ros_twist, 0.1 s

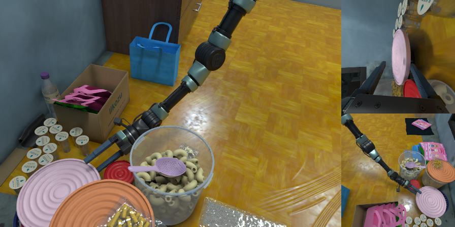R 659 149 115, 92 26 -30, -29 -8 -95, 70. Camera 656 654 800, -33 -65 -69, -91 40 7

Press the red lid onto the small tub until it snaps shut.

twist: {linear: {x: 0.000, y: 0.000, z: 0.000}, angular: {x: 0.00, y: 0.00, z: 0.00}}
gripper: {position: 0.070}
